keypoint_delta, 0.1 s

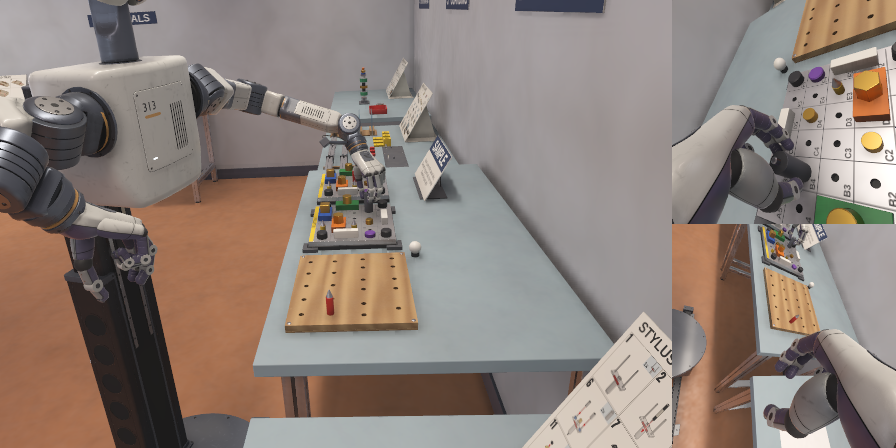R -319 334 622, 0 100 1, 55 0 84, 39, tips 15 20 124, 24 74 126, 6 74 125, -10 40 66, -22 39 59. L 66 529 1456, 1 100 -4, -52 4 85, 33, tips 15 -23 124, 24 -70 125, 6 -71 125, -10 -41 66, -21 -39 60. Base. Camera 589, -2 39 92, 100 5 0

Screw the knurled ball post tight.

R500500499t500500500i499500500m500501500r500500500l500500500 L499500498491500494514501513t500500500i500500500m500500500r500500499l500500500 B500500500
